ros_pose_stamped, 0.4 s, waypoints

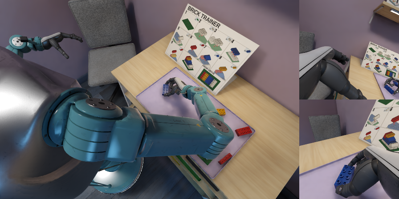R 453 -247 25, -20 67 -72, 96 29 0, 38, tips 15 10 124, 14 82 125, 6 43 72. L 386 232 220, 5 -91 -41, -100 -2 -8, 96, tips 15 12 123, 21 -106 124, 4 -106 125. Base. Camera 22 -382 748, 41 24 -88, 41 -91 -5
right_pose: {position: {x: 0.4532, y: -0.2474, z: 0.0253}, orientation: {x: -0.552, y: -0.745, z: -0.225, w: 0.300}}
right_gripper: {position: 0.0379}
right_thumb: {thumb_x: 0.0149, thumb_y: 0.0097, thumb_z: 0.1245}
right_index: {index_x: 0.0145, index_y: 0.0820, index_z: 0.1252}
right_middle: {middle_x: 0.0064, middle_y: 0.0433, middle_z: 0.0717}
left_pose: {position: {x: 0.3858, y: 0.2319, z: 0.2204}, orientation: {x: 0.585, y: -0.601, z: 0.411, w: 0.358}}
left_gripper: {position: 0.0960}
left_thumb: {thumb_x: 0.0151, thumb_y: 0.0119, thumb_z: 0.1231}
left_index: {index_x: 0.0212, index_y: -0.1056, index_z: 0.1243}
left_middle: {middle_x: 0.0041, middle_y: -0.1061, middle_z: 0.1253}
base: {forward: 0.0000, left: 0.0000, turn_left: 0.000}

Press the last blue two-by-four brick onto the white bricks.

right_pose: {position: {x: 0.4419, y: -0.2626, z: 0.0547}, orientation: {x: -0.587, y: -0.719, z: -0.237, w: 0.287}}
right_gripper: {position: 0.0229}
right_thumb: {thumb_x: 0.0179, thumb_y: 0.0448, thumb_z: 0.1175}
right_index: {index_x: 0.0185, index_y: 0.0480, index_z: 0.1172}
right_middle: {middle_x: 0.0064, middle_y: 0.0434, middle_z: 0.0668}
left_pose: {position: {x: 0.3857, y: 0.2317, z: 0.2205}, orientation: {x: 0.585, y: -0.601, z: 0.411, w: 0.358}}
base: {forward: -0.0001, left: -0.0001, turn_left: 0.000}
